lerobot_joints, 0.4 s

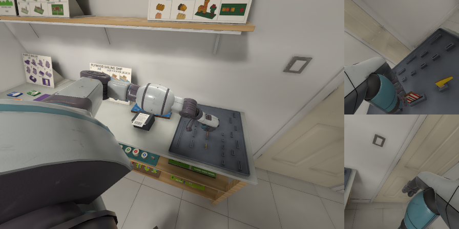R joints 109 56 -51 119 -108 102 -127, 648 -246 496, 0 0 -100, 100 0 0, 119, tips 21 -14 152, 30 130 154, 6 130 155. L joints 80 69 -80 119 42 -34 15, 658 244 63, 31 7 -95, -65 74 -16, 0, tips 21 -48 153, 25 -66 155, 9 -54 81. Torso joints 475. Base. Head 48 44. Camera 174 60 641, 49 53 -69, 74 -68 0
{"right_j1.pos": 108.6, "right_j2.pos": 56.2, "right_j3.pos": -51.0, "right_j4.pos": 118.9, "right_j5.pos": -108.2, "right_j6.pos": 102.2, "right_j7.pos": -127.0, "right_grip.pos": 100, "right_thumb_x.pos": 21.3, "right_thumb_y.pos": -13.6, "right_thumb_z.pos": 151.9, "right_index_x.pos": 30.0, "right_index_y.pos": 129.6, "right_index_z.pos": 153.6, "right_middle_x.pos": 5.7, "right_middle_y.pos": 130.3, "right_middle_z.pos": 154.5, "left_j1.pos": 79.9, "left_j2.pos": 68.6, "left_j3.pos": -80.0, "left_j4.pos": 119.0, "left_j5.pos": 41.7, "left_j6.pos": -33.6, "left_j7.pos": 15.3, "left_grip.pos": 0, "left_thumb_x.pos": 21.0, "left_thumb_y.pos": -47.6, "left_thumb_z.pos": 153.3, "left_index_x.pos": 24.8, "left_index_y.pos": -66.2, "left_index_z.pos": 155.3, "left_middle_x.pos": 8.9, "left_middle_y.pos": -54.5, "left_middle_z.pos": 81.5, "t1.pos": 475.4, "forward.pos": 0.0, "left.pos": 0.0, "turn_left.pos": 0.0, "pan.pos": 47.5, "tilt.pos": 44.0}

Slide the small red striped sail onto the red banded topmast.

{"right_j1.pos": 108.7, "right_j2.pos": 56.2, "right_j3.pos": -51.0, "right_j4.pos": 118.9, "right_j5.pos": -108.2, "right_j6.pos": 102.2, "right_j7.pos": -127.0, "right_grip.pos": 100, "right_thumb_x.pos": 21.2, "right_thumb_y.pos": -13.5, "right_thumb_z.pos": 151.9, "right_index_x.pos": 30.0, "right_index_y.pos": 129.5, "right_index_z.pos": 153.6, "right_middle_x.pos": 5.7, "right_middle_y.pos": 130.2, "right_middle_z.pos": 154.5, "left_j1.pos": 83.4, "left_j2.pos": 76.1, "left_j3.pos": -79.4, "left_j4.pos": 121.4, "left_j5.pos": 52.4, "left_j6.pos": -32.3, "left_j7.pos": 7.5, "left_grip.pos": 0, "left_thumb_x.pos": 22.0, "left_thumb_y.pos": -53.4, "left_thumb_z.pos": 151.3, "left_index_x.pos": 25.9, "left_index_y.pos": -59.1, "left_index_z.pos": 153.1, "left_middle_x.pos": 8.9, "left_middle_y.pos": -54.1, "left_middle_z.pos": 82.0, "t1.pos": 475.5, "forward.pos": 0.1, "left.pos": 0.1, "turn_left.pos": 0.0, "pan.pos": 47.5, "tilt.pos": 44.0}
